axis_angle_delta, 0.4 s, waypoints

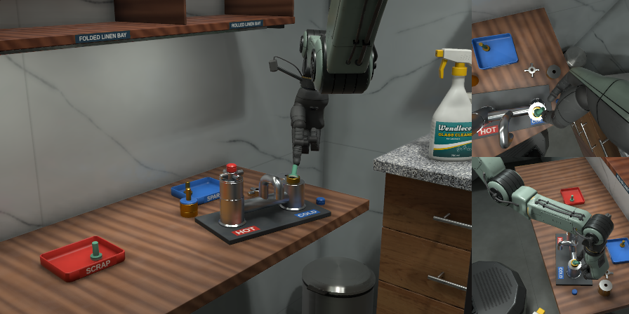R 402 -488 128, -17 62 -77, 31 -71 -63, 12, tips 19 35 148, 20 80 150, 8 52 89, -13 49 79. Camera -122 720 517, 48 -83 -29, -87 -49 -1

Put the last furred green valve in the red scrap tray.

position: -0.5 1.9 -2.1; rotation: -0.08 -0.20 0.98 0.2; gripper: 1.2; thumb: 0.0 0.0 0.0; index: 0.0 0.0 0.0; middle: 0.0 0.0 0.0; ring: 0.0 0.0 0.0
